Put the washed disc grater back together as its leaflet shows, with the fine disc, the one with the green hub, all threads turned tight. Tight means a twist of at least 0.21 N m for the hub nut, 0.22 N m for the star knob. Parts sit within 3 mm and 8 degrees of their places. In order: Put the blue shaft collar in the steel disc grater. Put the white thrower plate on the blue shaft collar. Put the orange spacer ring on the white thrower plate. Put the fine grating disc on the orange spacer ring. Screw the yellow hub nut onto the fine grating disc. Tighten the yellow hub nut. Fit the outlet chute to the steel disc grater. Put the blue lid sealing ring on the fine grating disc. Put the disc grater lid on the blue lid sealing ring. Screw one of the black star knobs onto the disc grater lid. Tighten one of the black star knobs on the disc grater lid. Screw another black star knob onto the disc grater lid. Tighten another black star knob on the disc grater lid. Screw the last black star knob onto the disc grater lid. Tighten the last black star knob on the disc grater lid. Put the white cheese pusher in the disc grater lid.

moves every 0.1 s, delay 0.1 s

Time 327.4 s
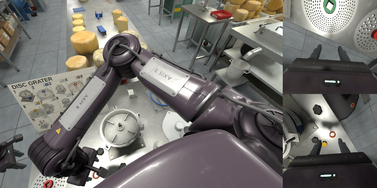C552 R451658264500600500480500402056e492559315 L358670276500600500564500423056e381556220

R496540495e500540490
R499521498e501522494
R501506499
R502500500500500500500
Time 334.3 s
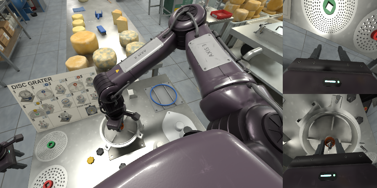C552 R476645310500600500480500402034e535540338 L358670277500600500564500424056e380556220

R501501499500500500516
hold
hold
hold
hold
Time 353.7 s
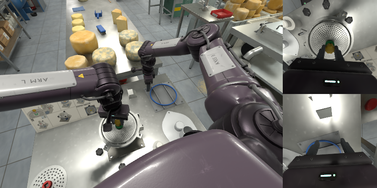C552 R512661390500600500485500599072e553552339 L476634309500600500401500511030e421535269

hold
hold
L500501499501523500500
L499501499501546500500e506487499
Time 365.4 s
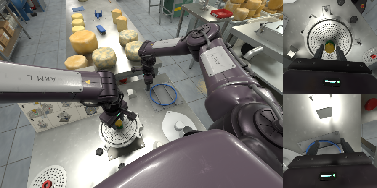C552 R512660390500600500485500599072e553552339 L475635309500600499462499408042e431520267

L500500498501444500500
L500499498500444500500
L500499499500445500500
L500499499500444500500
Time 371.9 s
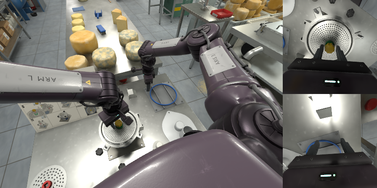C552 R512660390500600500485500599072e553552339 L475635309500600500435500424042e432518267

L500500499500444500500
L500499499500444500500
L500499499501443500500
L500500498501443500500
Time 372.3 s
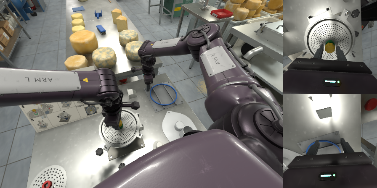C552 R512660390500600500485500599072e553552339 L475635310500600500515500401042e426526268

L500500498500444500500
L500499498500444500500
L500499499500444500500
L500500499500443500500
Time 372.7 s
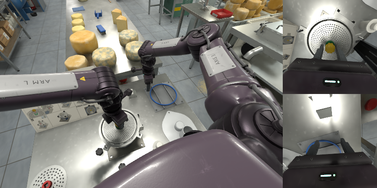C552 R512660390500600500485500599072e553552339 L475635310500600500584500446042e421534269

L499500498500443500500e495514501
L499499498500444500500e500504501
L500499498500444500500e502500501
L500499498500444500500e502500501
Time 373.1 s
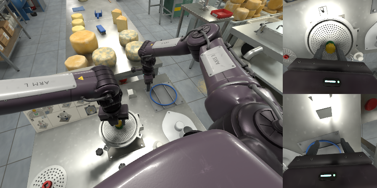C552 R512661390500600500485500599072e553552339 L475635309500600500596500529042e420538269

L500499499500443500500e502501501
L500499499500443501500e501502501
L500499498500444500500e502500501
L500500498500444500500e502500501
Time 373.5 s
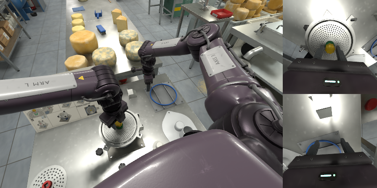C552 R512661390500600500485500599072e553552339 L475635309500600500541500591042e420538269

L499500499500443500500e502500501
L500499499500443500500e502501501
L500499499500443500500e502500501
L500499498500448500460
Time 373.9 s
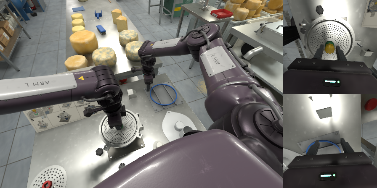C552 R512661390500600500485500599072e553552339 L475635310500600500458500591042e420537269

L499499498500468500460
L499500498500488500460
L500500498500498500461
hold
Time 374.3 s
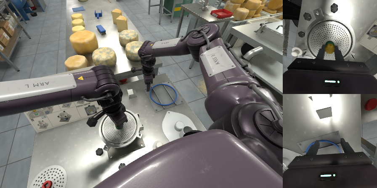C552 R512661390500600500485500599072e553552339 L475635309500600500433500574030e419540269

hold
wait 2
L500499499500524500500
L500499499500548500500e507484500
L500499499501556500500
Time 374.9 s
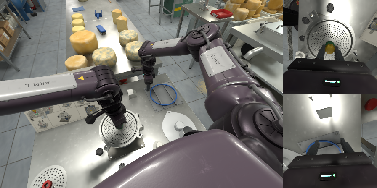C552 R512661390500600500485500599072e553552339 L475635309500600500463500593030e421536269

L500499499501556500500
L500499499500556500500e511483500
L500499498500557500500
L500499498501557500500
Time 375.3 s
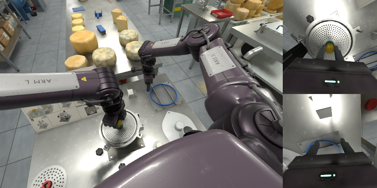C552 R512661390500600500485500599072e553552339 L475635310500600500546500589030e425529268

L500499498500556500500e512484499
L500499497500556500500
L500499497500557500500
L499499497500557500500
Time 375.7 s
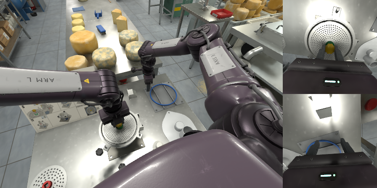C552 R512661390500600500485500599072e553552339 L475635310500600500597500523030e430522267

L499499497500557500500e506495499
L499499497500557500500e500501500
L498499497500556500500e498504501
L498499497500556500500e498504502
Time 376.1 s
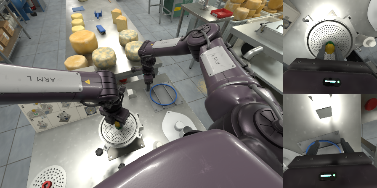C552 R511660390500600500485500599072e553552339 L475635309500600500581500441030e431520267

L498499497500556500500e500502501
L498499497500556500500e502501501
L498499498500556500500e501502501
L497499498500557500500e501502501
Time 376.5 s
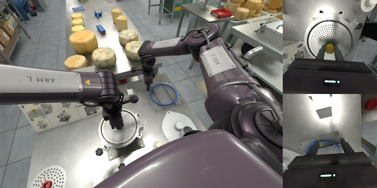C552 R511661390500600500485500599072e552552339 L476635309500600500509500400030e431520267

L497499498500557500500e502500501
L497499498500556500500e501501501
L497499499500552500512
L497499499500532500500
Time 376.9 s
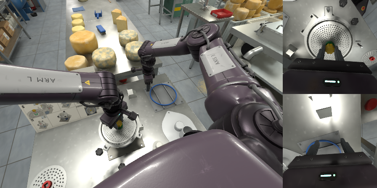C552 R511661390500600500485500599072e552552339 L476635309500600500432500426030e432518267

L498499499500511500500
hold
hold
hold
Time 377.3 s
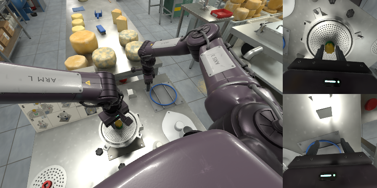C552 R511661390500600500485500599072e553552339 L475635309500600500425500434042e433518267

L500499499500496500500
L500499499500476500500
L500500499501455500500
L499500498500445500500
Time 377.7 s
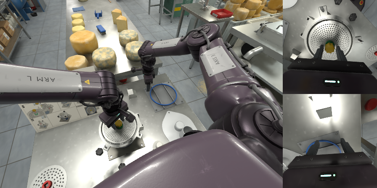C552 R512661390500600500485500599072e553552339 L475635310500600500453500412042e430521267

L500499498500444500500
L500499498500444500500
L500500499500444500500
L500500499500443500500
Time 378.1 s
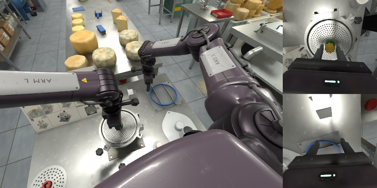C552 R512661390500600500485500599072e553552339 L475635309500600500535500406042e425529268

L500499498500443500500
L500499498500444500500
L500500498500444501500
L499500498500443501500e499511502
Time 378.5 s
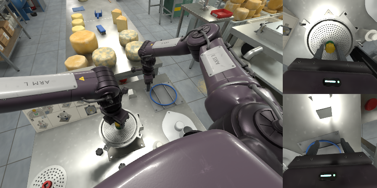C552 R512661390500600500485500599072e553552339 L475635309500600500594500466042e421537269

L500499499500443500500e500504501
L500499499501444500500e499502500
L500499498501444500500e501504501
L500499498500444500500e502500501
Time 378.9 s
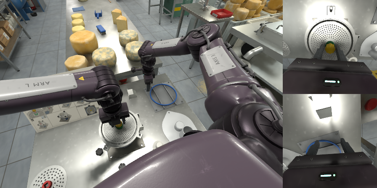C552 R512661390500600500485500599072e553552339 L475635309500600500587500548042e420538269

L500500499500444500500e502500501
L500500499500443500500e503498501
L500499498500443500500e502500501
L499499498500443500500e500499500
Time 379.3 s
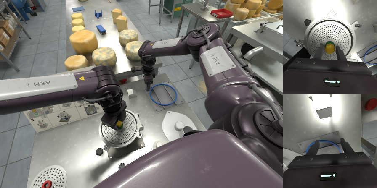C552 R512661390500600500485500599072e553552339 L475635309500600500521500598042e420538269

L499500498500444500500e499502500
L500499499500444500500e501503501
L500499499500447500460e501502501
L500499499500467500460
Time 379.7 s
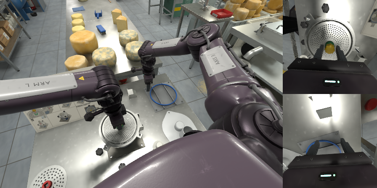C552 R512661390500600500485500599072e553552339 L475635309500600500441500581042e420538269

L500500498500489500460
hold
L499499498501500500469
hold
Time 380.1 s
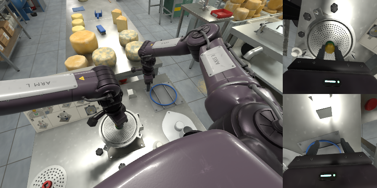C552 R512661390500600500485500599072e553552339 L475636309500600500433500575030e420539269

hold
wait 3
L499499499500524500500e506492501
L499499499500547500500
L499499499500555500500
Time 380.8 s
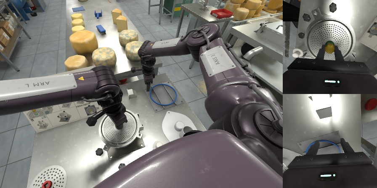C552 R512660390500600500485500599072e553552339 L475635309500600500453500588030e421535269

L499499499500556500500e511482500
L499499498500556500500
L499499498500557500500
L499499498500557500500
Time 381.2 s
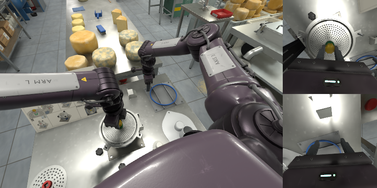C552 R512661390500600500485500599072e553552339 L475635310500600500535500594030e425528268

L499499498500556500500e514481498
L499499498500556500500
L499499498500556500500
L499499498500556500500e507493499
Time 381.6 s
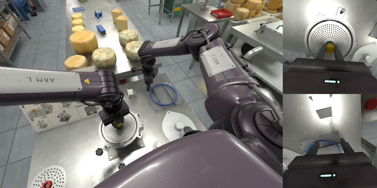C552 R511661390500600500485500599072e552552339 L475636310500600500594500535030e431520267

L499499498500556500500e501501501
L499499498500556500500e498503501
L499499498500556500500e500502501
L499499498500556500500e501501501
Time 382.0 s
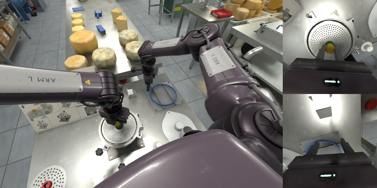C552 R511661390500600500485500599072e552552339 L475636309500600500588500453030e431520267

L498499498500556500500e500502501
L498499498500556500500e500502501
L498499498500555500500e502499500
L498499498500555500500e502501501
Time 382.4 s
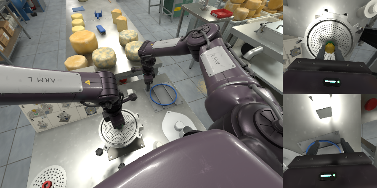C552 R511661390500600500485500599072e552552339 L475636309500600500524500403030e431520267

L498499498500552500500e501501501
L498499498500534500500
hold
L500499498500504500500
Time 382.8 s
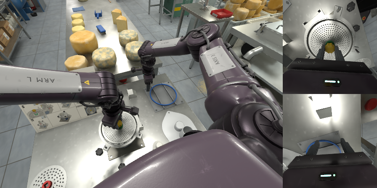C552 R511661390500600500485500599072e553552339 L475636309500600500466500406031e431520267

hold
L500499498500502500511
hold
hold
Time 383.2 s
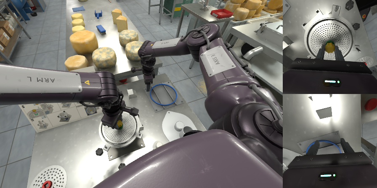C552 R512661390500600500485500599072e553552339 L475636310500600500465500406032e431520267

hold
L500500498
hold
hold
